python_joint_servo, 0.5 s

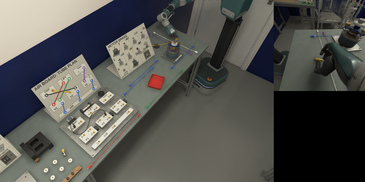R joints 68 46 -74 65 122 -88 -52, 524 -191 866, -49 11 -87, 23 97 0, 16, tips 17 25 106, 17 69 108, 7 43 74, -10 40 66, -22 39 60. Torso joints 655. Base. Camera 1792 926 2100, -36 -50 -79, -81 59 0
arm.servo_j([1.192, 0.795, -1.286, 1.133, 2.134, -1.530, -0.912])
arm.gripper.move(0.016)
arm.move_thumb(0.017, 0.025, 0.106)
arm.move_index(0.017, 0.069, 0.108)
arm.move_middle(0.007, 0.043, 0.074)
arm.move_ring(-0.010, 0.040, 0.066)
arm.move_little(-0.022, 0.039, 0.060)
torso.move(0.655)
base.move(0.000, 0.000, 0.000)

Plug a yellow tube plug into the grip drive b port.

arm.servo_j([1.184, 0.766, -1.290, 1.102, 2.121, -1.549, -0.955])
arm.move_little(-0.021, 0.039, 0.060)
